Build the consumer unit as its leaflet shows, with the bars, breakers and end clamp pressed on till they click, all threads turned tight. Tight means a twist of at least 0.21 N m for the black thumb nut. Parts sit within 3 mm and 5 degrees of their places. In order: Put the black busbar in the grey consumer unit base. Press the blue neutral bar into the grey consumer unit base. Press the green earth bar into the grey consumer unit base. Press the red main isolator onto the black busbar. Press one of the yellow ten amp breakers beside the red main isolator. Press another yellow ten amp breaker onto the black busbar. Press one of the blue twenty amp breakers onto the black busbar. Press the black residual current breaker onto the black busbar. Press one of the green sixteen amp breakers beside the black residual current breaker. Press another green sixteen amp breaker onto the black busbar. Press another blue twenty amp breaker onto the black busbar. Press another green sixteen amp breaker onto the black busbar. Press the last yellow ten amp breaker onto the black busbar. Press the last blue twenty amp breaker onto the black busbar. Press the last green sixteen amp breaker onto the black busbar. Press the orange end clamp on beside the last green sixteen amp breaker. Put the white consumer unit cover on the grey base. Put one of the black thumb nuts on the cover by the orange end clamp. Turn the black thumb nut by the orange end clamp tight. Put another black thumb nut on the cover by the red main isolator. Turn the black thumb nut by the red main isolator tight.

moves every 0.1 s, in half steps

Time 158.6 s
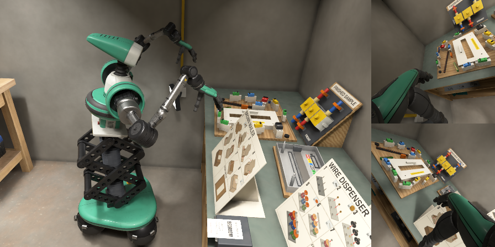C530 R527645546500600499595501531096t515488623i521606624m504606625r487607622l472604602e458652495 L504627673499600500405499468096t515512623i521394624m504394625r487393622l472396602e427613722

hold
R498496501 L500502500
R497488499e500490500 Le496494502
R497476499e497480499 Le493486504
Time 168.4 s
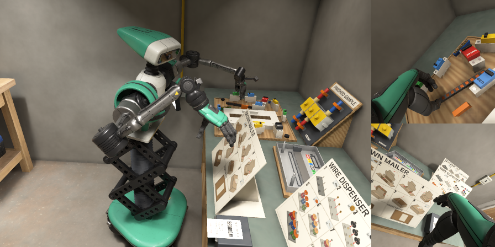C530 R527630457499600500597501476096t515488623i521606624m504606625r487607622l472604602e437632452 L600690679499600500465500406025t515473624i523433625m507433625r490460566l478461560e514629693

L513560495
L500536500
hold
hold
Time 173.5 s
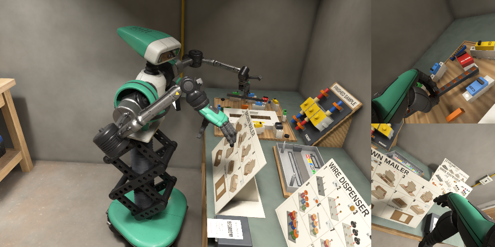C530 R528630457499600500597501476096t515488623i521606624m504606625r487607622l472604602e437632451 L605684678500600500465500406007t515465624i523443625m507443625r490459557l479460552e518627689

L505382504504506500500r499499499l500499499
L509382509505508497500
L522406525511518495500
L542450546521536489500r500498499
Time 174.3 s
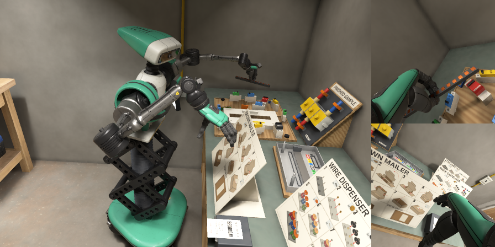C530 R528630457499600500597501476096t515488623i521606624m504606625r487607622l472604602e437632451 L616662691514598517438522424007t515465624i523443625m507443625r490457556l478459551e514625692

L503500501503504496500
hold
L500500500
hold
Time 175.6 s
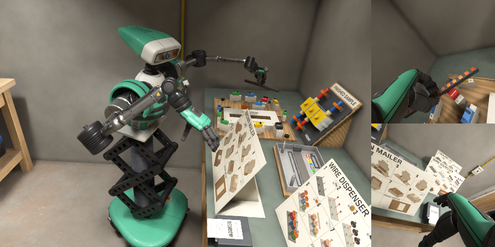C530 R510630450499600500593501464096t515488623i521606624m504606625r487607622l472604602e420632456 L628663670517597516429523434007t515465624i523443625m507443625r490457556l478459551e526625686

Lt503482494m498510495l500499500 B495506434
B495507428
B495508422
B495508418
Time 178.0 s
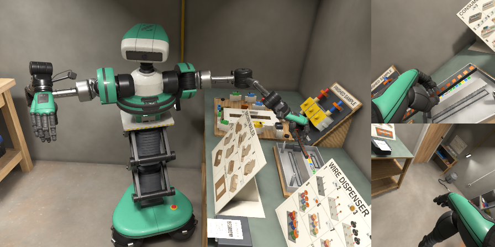C530 R383630466499600501528501404096t515488623i521606624m504606625r487607622l472604602e333632541 L629663508523597496404523516007t515465624i523443625m505444624r490457556l478458551e579625598

L502520499501502502500
L504544500
L509576500500504504500
L513596498499506507500
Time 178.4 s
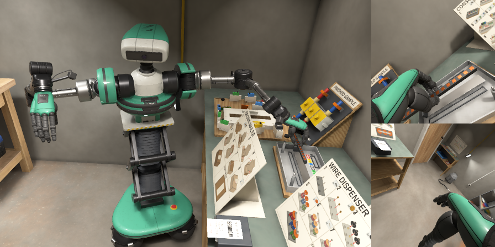C530 R383630466499600501528501404096t515488623i521606624m504606625r487607622l472604602e333632541 L630671508521598497404522517007t515465624i523443625m505444624r490457556l478458551e579627598

L513608498499508507500
L513604498501506506500
L508584498
L505558497
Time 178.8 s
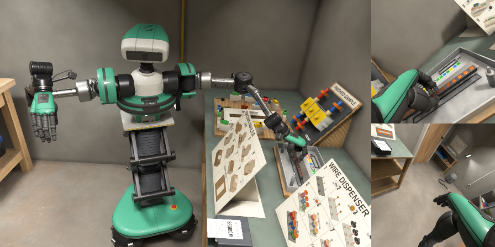C530 R383630466499600501529501404096t515488623i521606624m504606625r487607622l472604602e333632541 L632692507516599497404517521007t515465624i523443625m505444624r490457556l478458551e579631596

L502528499e499500494
L500508500e499494498
L498498501
hold
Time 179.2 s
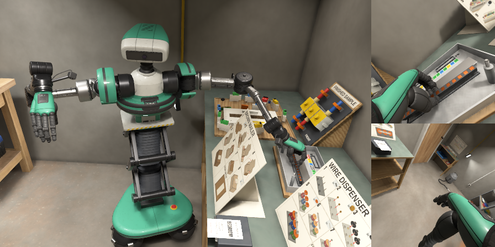C530 R383630466499600501529501404096t515488623i521606624m504606625r487607622l472604602e333632541 L633696507517599496404517521007t515465624i523443625m505444624r490457556l478458551e579631595

hold
L499502503498498501500
L497506504
L497508504497498499500
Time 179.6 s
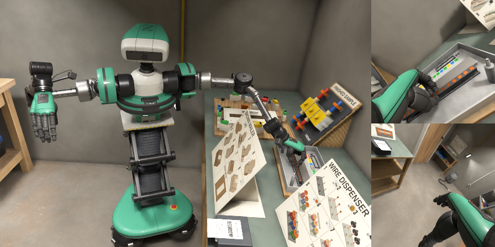C530 R383630466499600501529501404096t515488623i521606624m504606625r487607622l472604602e333632541 L633697508516599496403517520007t515465624i523443625m505444624r490457556l478458551e579631595

L498506501
L496504502
L496502500
hold
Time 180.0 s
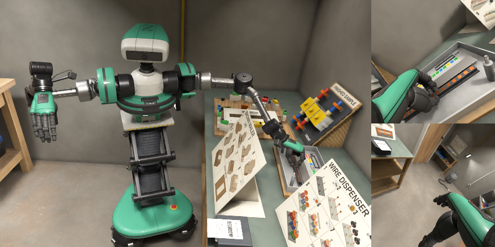C530 R383630466499600501529501404096t515488623i521606624m504606625r487607622l472604602e333632541 L632698508517598495404518519007t515465624i523443625m505444624r490457556l478458551e579631595

L498502501
hold
hold
Lt500482494i498510496
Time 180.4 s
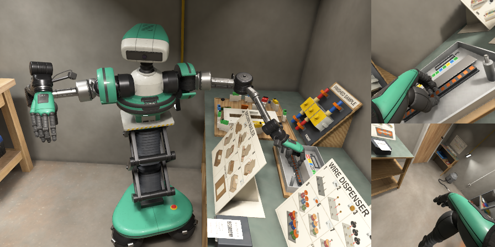C530 R383630466499600501529501404096t515488623i521606624m504606625r487607622l472604602e333632541 L632698508517598495404518519007t515465624i523443625m505444624r490457556l478458551e579632595

hold
Lt500486496i499508497m500507497
Lt500495499i500503499m500502499
Lt500501500i500499500m500499500
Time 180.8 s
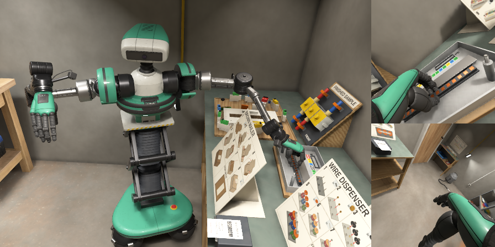C530 R383630466499600501529501404096t515488623i521606624m504606625r487607622l472604602e333632541 L632698508517598495404518519008t515466625i523442625m505443625r490457556l478458551e579632595

L497498499i500499500m500499500
L497496499t500502500i500498500m500498500
Lt500502500i500498500m500498500
L500496500t500503500i500497500m500497500
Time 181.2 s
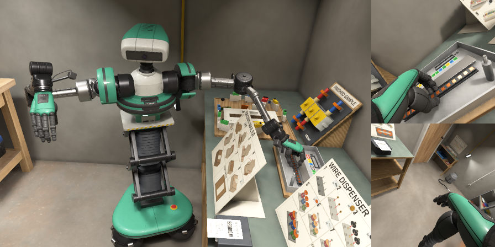C530 R383630466499600501529501404096t515488623i521606624m504606625r487607622l472604602e333632541 L632698508517598495404518520013t515468625i523440625m505440625r490457556l478458551e579632595

hold
hold
hold
hold
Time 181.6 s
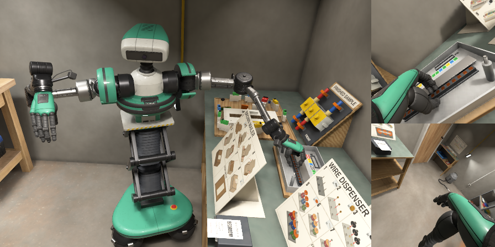C530 R383630466499600501529501404096t515488623i521606624m504606625r487607622l472604602e333632541 L632698508517598495404518520017t514470625i523438625m505438625r490457556l478458551e579631595

L501476502r500501502l500501501
L501448502i500499500m501499500r500502504l501502503
L499412503m501498500r500503505l501502506
L498390501r500501506l500501503
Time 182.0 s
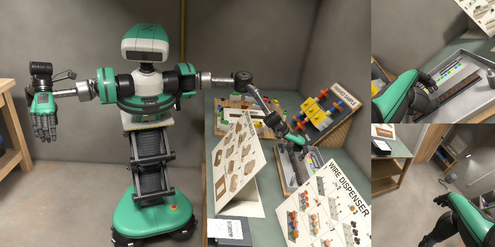C530 R383630466499600501529501404096t515488623i521606624m504606625r487607622l472604602e333632541 L632685508517598495404518519018t515470625i523437625m506437625r490459560l478460555e579630597

L498378501l500500502
L498384501r500499503l500500502
L499412503r500500502
L500442500r500500502
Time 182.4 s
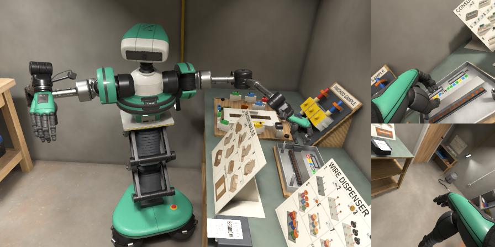C530 R383630466499600501528501404096t515488623i521606624m504606625r487607622l472604602e333632541 L632665508517598495404518519019t515470625i523437625m506436625r490459564l478460557e579627599

L500472500l500500502
Lr500501501e502490499
Ll501500501
Ll501501501
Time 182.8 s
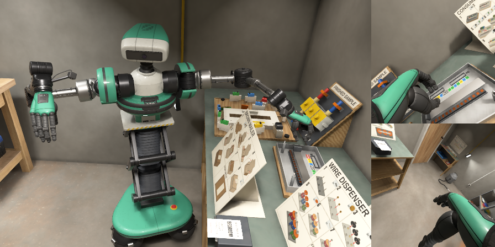C530 R383630466499600501529501404096t515488623i521606624m504606625r487607622l472604602e333632541 L632662508517598495403518519019t515470625i523437625m506436625r490460566l479460559e579625598

hold
Li500499500
Lt500505501i500493502m500503498
Lt500517502i498480503m499515486
Lt500531501i495468501m499520468
Lt500535498i495467497m500514460
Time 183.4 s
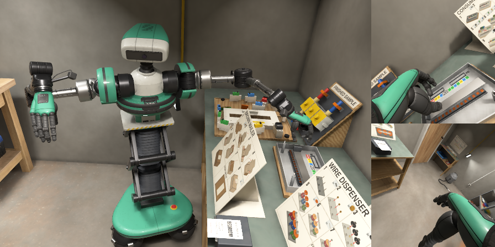C530 R383630466499600501529501404096t515488623i521606624m504606625r487607622l472604602e333632541 L632662508517598495403518519037t514486627i522417629m505451609r490460566l479461560e579625598

Lt501526496i494478495m501503468
Lm501500482
Lm501501492
hold
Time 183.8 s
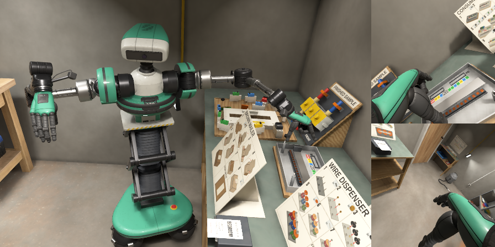C530 R383630466499600501529501404096t515488623i521606624m504606625r487607622l472604602e333632541 L632663508517598495403518519069t515511623i516398625m506456576r490460566l479461560e579625598

hold
Lm500500499
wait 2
L506500521505510502500t500499500i500498499
L515500546511520503500
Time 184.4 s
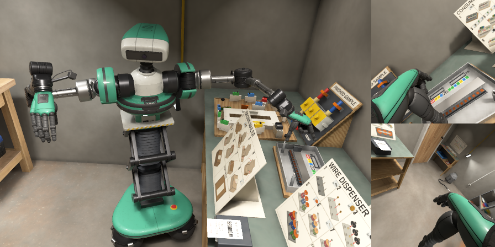C530 R383630466499600501528501404096t515488623i521606624m504606625r487607622l472604602e333632541 L632663509517599496404517522069t515512623i516399625m507457574r490460566l479461560e579625600

L526500577515534503500
L530500595520542503500
L534500606524548503500
L533500609525550501500
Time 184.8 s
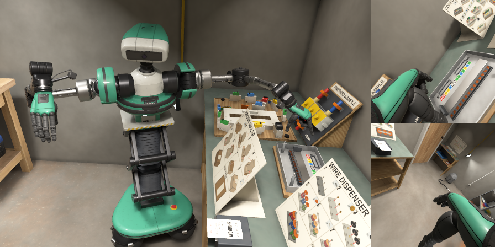C530 R383630466499600501529501404096t515488623i521606624m504606625r487607622l472604602e333632541 L637663524514599504411511544067t515511623i516401626m507457574r490460566l479461560e578630615

L532500607526550498500
L529500600524548494500e480528557
L524500578518538495500e485524541
L517502554512528496500e489520526
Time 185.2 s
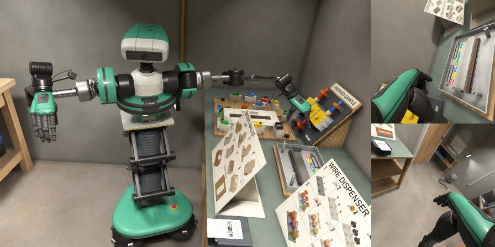C530 R383630466499600501529501404096t515488623i521606624m504606625r487607622l472604602e333632541 L644663547519597515433502574067t515511623i516401626m507457574r490460566l479461560e575635627

L508500529508514498500
hold
hold
L500500500500500500500
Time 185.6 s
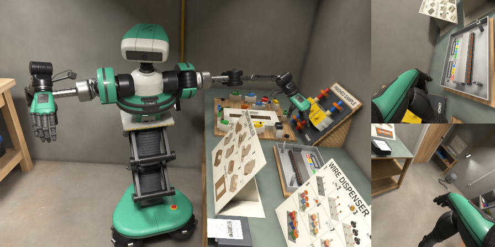C530 R383630466499600501528501404096t515488623i521606624m504606625r487607622l472604602e333632541 L645663551521596517438500579067t515511623i516401626m507457574r490460566l479461560e574636629

hold
L500500500
hold
hold
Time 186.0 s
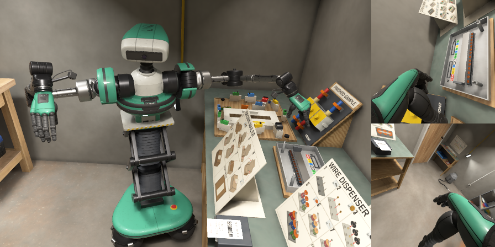C530 R383630466499600501529501404096t515488623i521606624m504606625r487607622l472604602e333632541 L645663551521596517438500579067t515511623i516401626m507457574r490460566l479461560e574636629

L500498500 B500500503
B500500511
B500500524
B500499537
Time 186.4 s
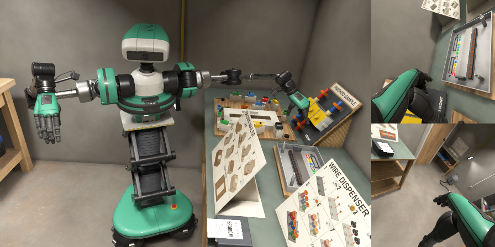C530 R389630463499600501533501406096t515488623i521606624m504606625r487607622l472604602e334632537 L647662559521596518435500576067t515511623i516401626m507457574r490460566l479461560e573636632

B500499549
B500499559
B501499568
B501499574
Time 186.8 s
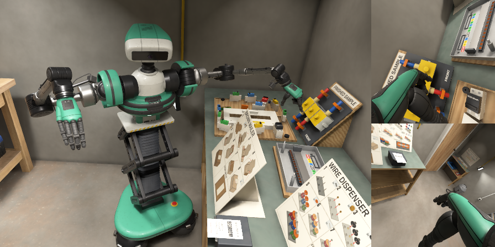C530 R412630454499600500548501413096t515488623i521606624m504606625r487607622l472604602e345632519 L650663594517596521423500563067t515511623i516401626m507457574r490460566l479461560e565636651

B501499579
B500499582
B500498582
B500498579
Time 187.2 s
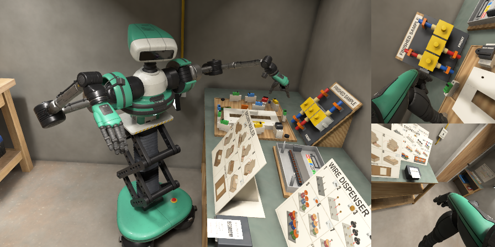C530 R446630449499600500567501426096t515488623i521606624m504606625r487607622l472604602e365632497 L645663639512596524410500544067t515511623i516401626m507457574r490460566l479461560e550636676

B500499575
B501499569
B501499560
B500499550
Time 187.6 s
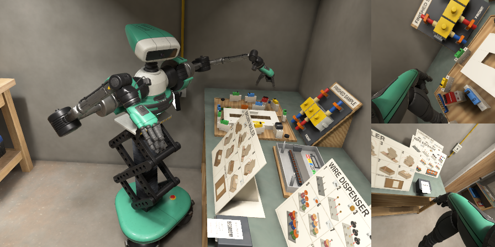C530 R470630451499600500579501438096t515488623i521606624m504606625r487607622l472604602e386632482 L635663671507596526404500528067t515511623i516401626m507457574r490460566l479461560e532636693

B500500538
B500500526
B500500512
hold
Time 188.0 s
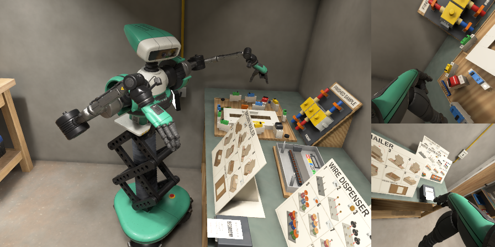C530 R482630453499600500583501445096t515488623i521606624m504606625r487607622l472604602e395632477 L628663686505596527402500520067t515511623i516400626m507457574r490460566l479461560e523636700

hold
hold
hold
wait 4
L514516506
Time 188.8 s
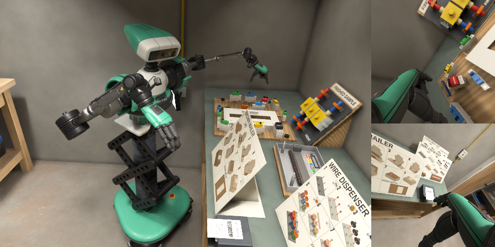C530 R482630453499600500583501445096t515488623i521606624m504606625r487607622l472604602e395632478 L628663686505596527402500521067t515511623i516400626m507457574r490460566l479461560e524636700

L535534516
L566546527
L590546535
L595554537
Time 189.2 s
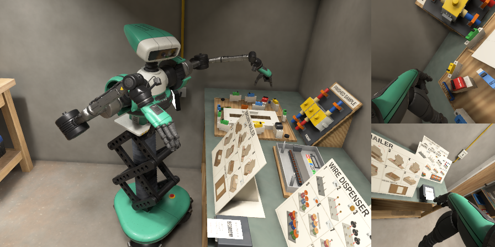C530 R482630453499600500583501445096t515488623i521606624m504606625r487607622l472604602e395632478 L637669690505596527402499521067t515511623i516400626m507457574r490460566l479461560e532633695

L584564533
L554584522
L522598509
L504588503
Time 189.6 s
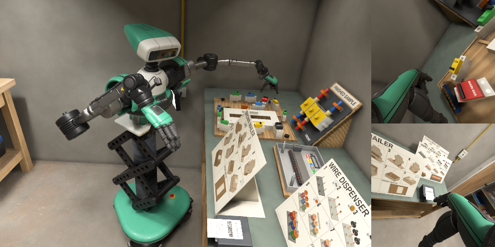C530 R482630453499600500583501445096t515488623i521606624m504606625r487607622l472604602e395632478 L651687695504596527402499521067t515511623i516400626m507457574r490460566l479461560e542631686

L500562500
L500532500
hold
hold
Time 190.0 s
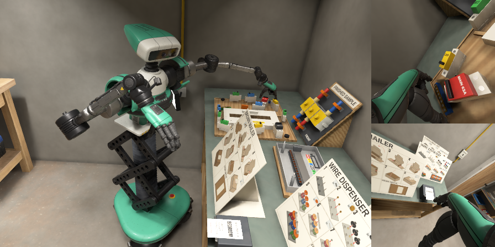C530 R482630453499600500583501445096t515488623i521606624m504606625r487607622l472604602e395632478 L651696696505596527402499521067t515511623i516400626m507457574r490460566l479461560e543632685

hold
hold
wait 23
L501514506500498500500
L501526511499494498500
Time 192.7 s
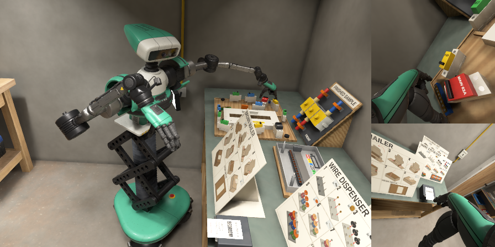C530 R482630453499600500583501445096t515488623i521606624m504606625r487607622l472604602e395632478 L651696696505596527402500520068t515511623i516399625m507457574r490460566l479461560e543633684

L500534509
L501532502
L500520500
hold
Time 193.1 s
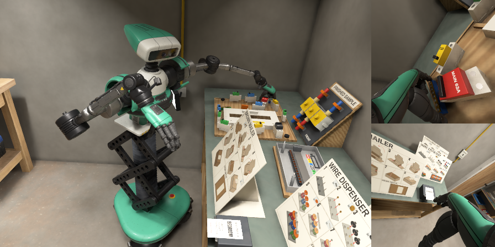C530 R482630453499600500583501445096t515488623i521606624m504606625r487607622l472604602e395632478 L651702697505596527402500518068t515511623i516399625m507457574r490460566l479461560e545634683

hold
hold
hold
L500500500
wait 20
Lt499493501i499502500
Lt499490501i499504500
Lt500491501
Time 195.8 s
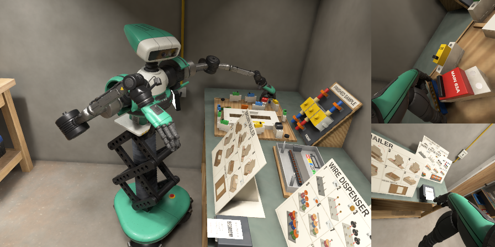C530 R482630453499600500583501445096t515488623i521606624m504606625r487607622l472604602e395632478 L651702697505596527402500518062t515507624i515402626m507457574r490460566l479461560e545634683

Lt500492502i500503501
Lt501476502i501521503m500500497r500499498l500499498
Lt501458499i502538501r500500497l501500497
Lt503452496i503544498m500500497r500500497l501500497
Li503544498m500500497r500500497l501500497
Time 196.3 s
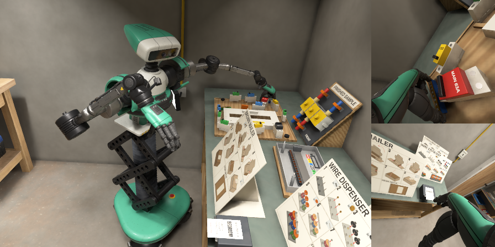C530 R482630453499600500583501445096t515488623i521606624m504606625r487607622l472604602e395632478 L651702697505596527402500518058t515504624i515404627m507456571r490460563l479461557e544634683

Lt503453496m500500497r500500497
Lm500500497r500500497l500500498
L500498500m500500497r500500497l500500498
L500480500
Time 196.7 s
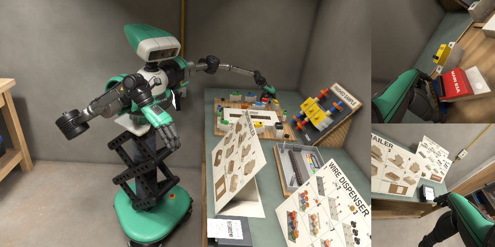C530 R482630453499600500583501445096t515488623i521606624m504606625r487607622l472604602e395632478 L651702697505596527402500518058t515503625i516404627m507456568r490460560l479461555e545634683

L498456501m500500497r500499497l500499498
L498424501
L496398502
L495380498500504500500m500499498r499499499l500499499
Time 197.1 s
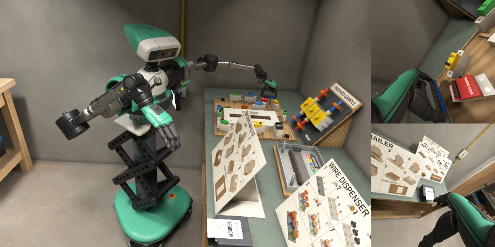C530 R482630453499600500583501445096t515488623i521606624m504606625r487607622l472604602e395632478 L651692697505596527402501518058t515503625i516404627m507456565r490459557l479460552e542632686

L490376498500510500500
L479384495500522500500
L466402490500536500500t503453496r500498499l500499499
L450438485502554499500
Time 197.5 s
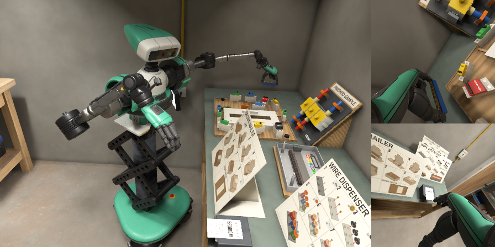C530 R482630453499600500583501445096t515488623i521606624m504606625r487607622l472604602e395632478 L648666696509596525405501532058t515503625i516404627m507455563r490458556l478458551e538629690

L436474481503570501500
L429498480501576502500
Re501500502 L433502478500574500500e469522523
Re501500502 L446502483500562500500e480520513
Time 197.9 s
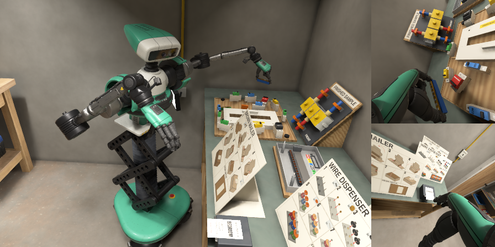C530 R482630453499600500583501445096t515488623i521606624m504606625r487607622l472604602e395632478 L635662692521596519432500573058t515503625i516404627m507455563r490457556l478458551e530632696

L460502487500546500500
L478500493498526501500
hold
L499502498
